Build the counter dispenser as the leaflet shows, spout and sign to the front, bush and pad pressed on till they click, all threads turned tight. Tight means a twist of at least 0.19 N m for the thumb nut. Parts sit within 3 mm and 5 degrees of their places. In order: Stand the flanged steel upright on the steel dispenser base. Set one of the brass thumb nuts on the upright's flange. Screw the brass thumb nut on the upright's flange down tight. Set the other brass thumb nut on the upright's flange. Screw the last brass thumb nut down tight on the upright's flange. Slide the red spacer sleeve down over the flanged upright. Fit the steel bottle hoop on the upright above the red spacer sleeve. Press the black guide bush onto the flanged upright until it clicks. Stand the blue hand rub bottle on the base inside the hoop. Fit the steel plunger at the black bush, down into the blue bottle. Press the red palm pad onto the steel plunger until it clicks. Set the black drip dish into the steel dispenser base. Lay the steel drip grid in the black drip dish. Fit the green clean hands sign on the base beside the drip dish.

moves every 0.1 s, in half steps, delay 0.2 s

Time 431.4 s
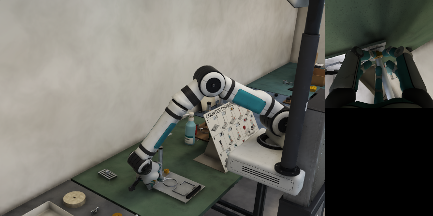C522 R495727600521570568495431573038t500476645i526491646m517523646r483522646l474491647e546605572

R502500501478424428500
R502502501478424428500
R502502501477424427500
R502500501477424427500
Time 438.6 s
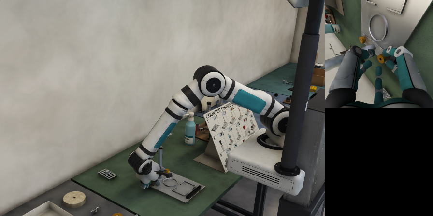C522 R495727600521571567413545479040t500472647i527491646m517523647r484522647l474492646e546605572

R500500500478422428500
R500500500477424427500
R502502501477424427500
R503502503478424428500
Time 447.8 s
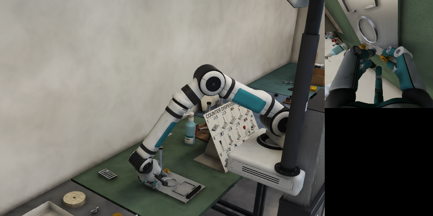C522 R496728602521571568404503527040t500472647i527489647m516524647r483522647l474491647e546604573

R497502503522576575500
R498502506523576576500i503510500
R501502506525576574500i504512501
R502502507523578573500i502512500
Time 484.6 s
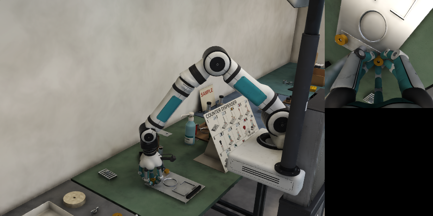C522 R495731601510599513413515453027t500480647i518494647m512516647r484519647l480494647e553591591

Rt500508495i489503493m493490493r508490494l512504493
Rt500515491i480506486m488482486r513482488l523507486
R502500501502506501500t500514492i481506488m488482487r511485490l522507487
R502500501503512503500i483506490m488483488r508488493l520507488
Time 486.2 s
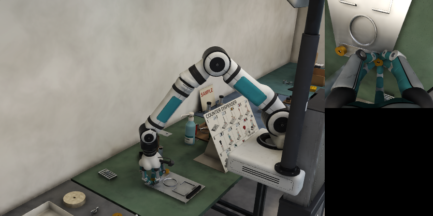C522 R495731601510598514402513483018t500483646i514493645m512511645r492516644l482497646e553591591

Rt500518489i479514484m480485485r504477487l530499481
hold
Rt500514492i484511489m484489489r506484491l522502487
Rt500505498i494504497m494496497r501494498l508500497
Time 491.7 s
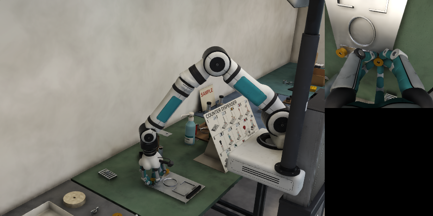C522 R495731601511599514402512487027t500478646i518492645m514514646r491520646l477495646e553591591

hold
Rm499500500
Rr500499500
hold
R503500500500494500500t500502500m499499500r501498500l501499500
R503500500495460496500t500505500i496502500m497496500r503496500l504500500
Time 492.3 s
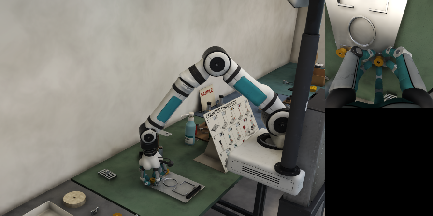C522 R495731601511599514402512487038t500473647i525491646m516522646r484522647l474493646e553591591

R502500501492430491500t500505500
R502500501495446493500t500505500m497496500r503496500l504501500
Rt500505500i496501500m497496500r503496500l504501500
Rt500505500i496501500m497496500r503496500l504501500
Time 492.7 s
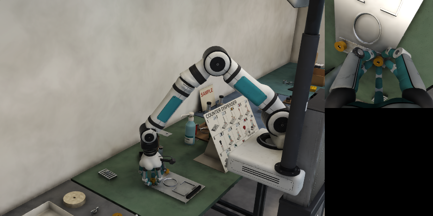C522 R496731601510599513409515461031t500477647i523493646m514519647r486519647l477492646e554591591

R502500501500500500500t500505500i496501500m497496500r503496500l504501500
Rt500500499i496502500m497496500r500499500l504502500
Rt500500499i496502500m500499500r500500499l499500500
Rt500502499i499500500m499498499r501498499l501501500
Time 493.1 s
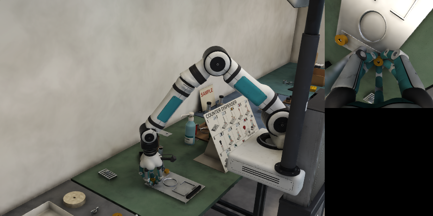C522 R495731601510599514413515453022t500482647i518494646m511516647r489516647l480493647e554591591

R503502500500502500500t500511496i490503494m492489493r508488493l512504494
R502502501500506500500t500517492i482506488m487482487r513481488l521507488
R502500501502512501500t500517491i481506488m486481486r514481487l522507487
R502500501502516501500t500517490m485481485
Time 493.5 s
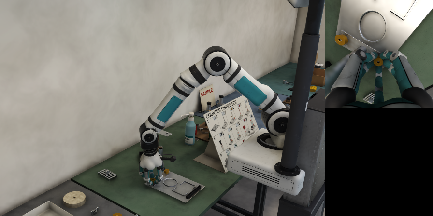C522 R495731601510599514413515453021t500482647i516494646m511515647r489516647l481494647e554591591

R503500500503516503500i481507487m484481484r512480486l521507486
R503500500503516503500t500517490m483481484
R503500500502516501500t500518490i480508487r512479486l522506486
R503500500502516501500t500520488i478509485m483480483r513476483l525506484
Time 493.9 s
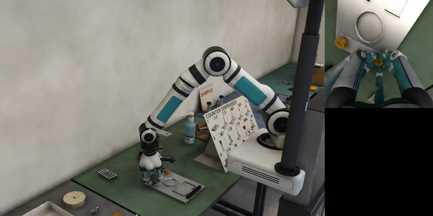C522 R495731601510599513408515463020t500483647i515494646m512514647r491515646l482495646e553591591

R503500500503516503500t500522486i476510482m481479480r514474480l527506481
R503500500502518504500i475510482m480479480r513473480l528505481
R503500500500518503500i476511482r512472480
R502498501502516501500m479481481l529504480
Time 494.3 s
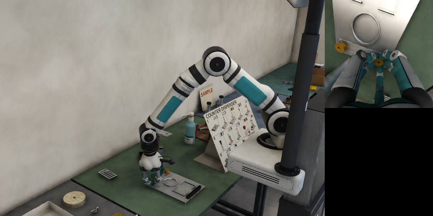C522 R495731601510599514404514474018t500483647i515494645m511512646r492516646l482496646e553591591

R502498501502516501500
R502498501502510501500i478513483r510471480l530502480
Ri478514483m478482482l530500480
Rm477483482r508470480
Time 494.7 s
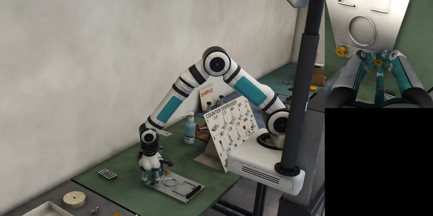C522 R495731601510599513402512486018t500483647i514493645m511511645r493516646l482497646e553591591

hold
Rt500517491i483511488m485485488r510478486l524500486
Rt500506497i494504496m494495496r502492496l509500496
Rt500499500i501500500m500501500r500501500l500501500
Rl499500500
Rm499501500r499500500
Rt500500499i500500499m499500499l500499499
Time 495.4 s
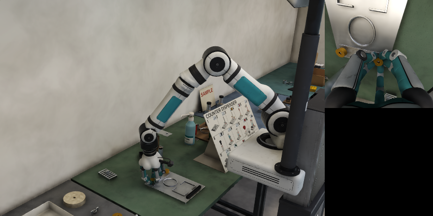C522 R495731601510599514402512487020t500482647i515492646m513511646r493518646l481497647e553591591

Rt500497499i502500499m500502499r498501499l498498499
Rt500493499i507499500m502507499r494504499l494496499
Rt500492500i509499501m503510500r491505500l493495500
Rt500495501i507500502m502507501r493503501l496496501
Rt500498500i504501501r497500501l499498501
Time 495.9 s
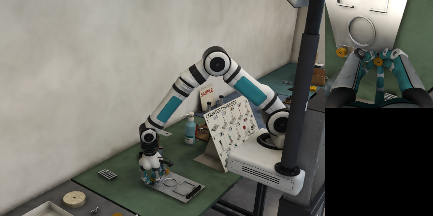C522 R495731601510599514402512487026t500478646i518491645m514514645r491520646l478495646e553591591

hold
Rr500499500l501500500
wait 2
R503502500497460495500t500503500i497501500m498498500r502497500l503501500
R503502500492426491500t500504500i496501500m497496500r503496500l505501500
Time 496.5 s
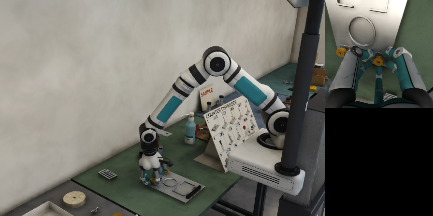C522 R495731601510599514402512487038t500473646i525492646m516521646r485522647l474492647e553591591

R503500500494444492500t500504500i496501500r503496500l505501500
Rt500504500i495502500m497496500r501499499l505502500
Rt500504500i495502500m497496500l505502500
Rt500504500i495502500m497496500l505502500
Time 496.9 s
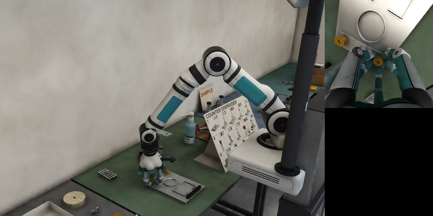C522 R495731601510599514412515454032t500477646i522493647m514519647r485520648l478493647e553591591

Rt500504500i495502500m497496500l501500500
Rt500504500i495502500m497496500l500500499
Rt500504498i493502496m496494496r504495497l509503495
Rt500511493i484505489m490486489r510486491l520507488
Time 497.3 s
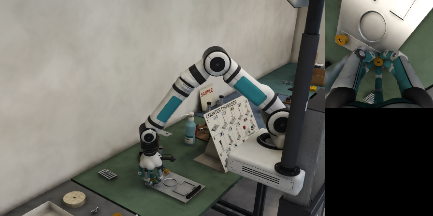C522 R495731601510599514413516453026t500481647i517495647m511515647r485520647l481494648e553591591

R502502501500506503500t500515490i479507485m487480484r513482488l526508484
R502500501500512503500t500513492i482506488m487481486r510487492l523508486
R502500501502516501500t500514492i481506487m486481485r509487491l524508485
R502500501503516503500t500512493i482505488m488484488r507487492l522507487
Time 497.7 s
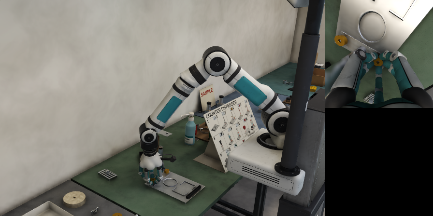C522 R496731601510599513412515455020t500482646i515495646m511515647r489515644l481494647e554591591

R502500501503516503500
R502498501503516503500t500514492i481506487m486483487r507485491l524506486
R502498501502516501500t500516491i478508485m484482485r508483490l527506484
R502500501502516501500t500518489i476509483m482480482r509480487l529506481
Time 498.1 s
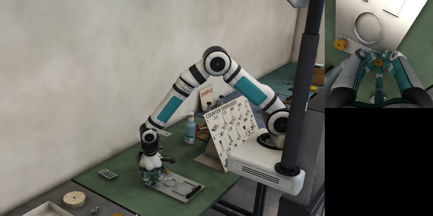C522 R496731601510599513407514466019t500483645i515495646m511513646r491516644l482495646e553591591

R502500501502516501500i475510481m481479481r509479486l531506479
R502498501502516504500m481480481l531505479
R502498501502518504500i476511482r507478487l531504479
R502498501502516501500i476512482m480482482l531503479
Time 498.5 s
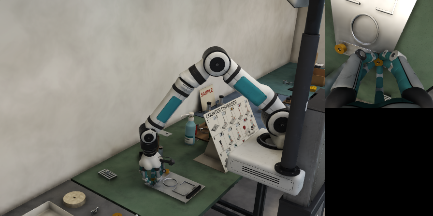C522 R495731601511599514404514477018t500483645i514494645m511511645r492516644l482496647e553591591

R502498501502510501500
Rt500518488i477514482m479483482r505477487l532501479
hold
Rm479484482r504477486l532500479
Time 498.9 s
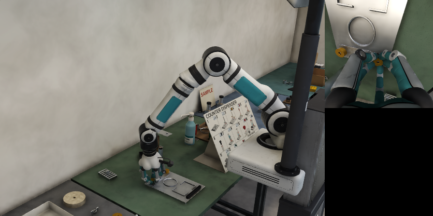C522 R495731601510599514402512487018t500483645i514493645m512510645r493516644l482497647e553591591

R503498503t500514492i482509488m483487488r507484491l524503486
Rt500505497i494504496m494496496r501493497l509500496
Rt500499500i501500500m501500500r499500500l500499500
Rr499500500l500499500
Rt500499500m499500500l499499500
Ri500500499m499501499r499500499
Rt500497499i502500499m500502499r497501499l497498499
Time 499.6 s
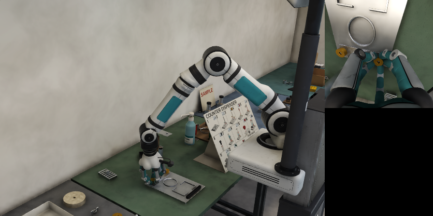C522 R495731601510599514402512487022t500481646i516492646m514512646r493518644l480497647e554591591

Rt500494500i508499499m502508499r493504500l494497499
Rt500494501i509499500m502510500r491506502l495497500
Ri507500501m502508501r493504502l497497500
Rm501503501r497501502
Ri501501501m500501501
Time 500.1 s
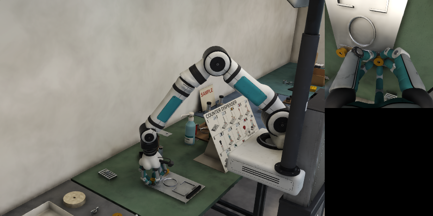C522 R495731601510599514402512487033t500476646i522491645m515518645r487521644l475494646e554591591

Rr501498501
Rt500499500
hold
R501496498i501500500
R498474496
R495448493
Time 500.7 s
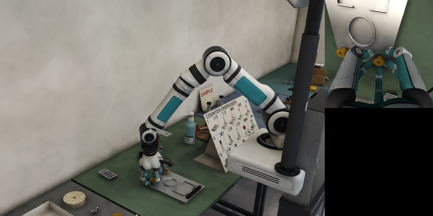C522 R495731601510599514402512487038t500474646i525492646m516522646r484522647l475492646e554591591

R492416491496500505500
R488394493495500509500
R485380503493500515500
R483378515489498522500
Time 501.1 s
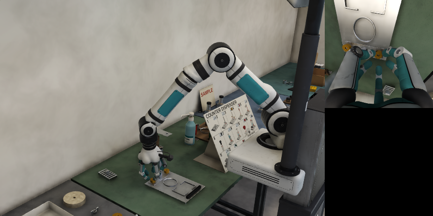C522 R494721600509599513401510487038t500473646i526492646m516522646r484521647l475492646e559585591

R483380530487498528500
R485386550486498533500
R490400572485498537500
R498414591487502541500
